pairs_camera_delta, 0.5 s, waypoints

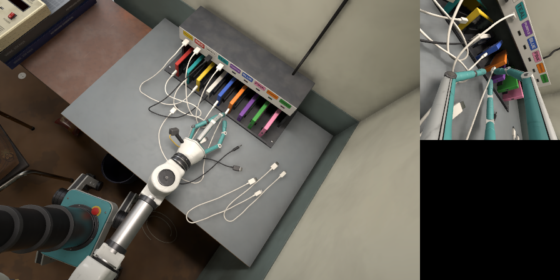R 36 -71 868, 57 -63 53, 80 28 -53, 22, tips 0 -18 200, 15 9 199, -15 9 199. Base. Camera 841, 8 -31 -95

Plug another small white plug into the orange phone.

position x=+2 y=-3 z=+0 rotation rx=+0.0 ry=+0.0 rz=+0.1 grip=-5 thumb thumb_x=+0 thumb_y=+2 thumb_z=-1 index index_x=-2 index_y=-1 index_z=+1 middle middle_x=+2 middle_y=-1 middle_z=+1 | base forward=+0 left=+0 turn_left=+0.0
